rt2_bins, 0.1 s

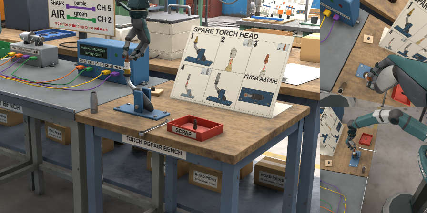R 609 -238 197, -50 33 -80, 67 -44 -59, 8, tips 14 33 124, 24 57 126, 6 54 125. Base. Camera -997 -1065 582, 87 38 -30, 40 -91 1

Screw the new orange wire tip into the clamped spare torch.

0 128 128 127 128 128 85 255 128 128 128 128 128 128 128 128 128 128 128 128
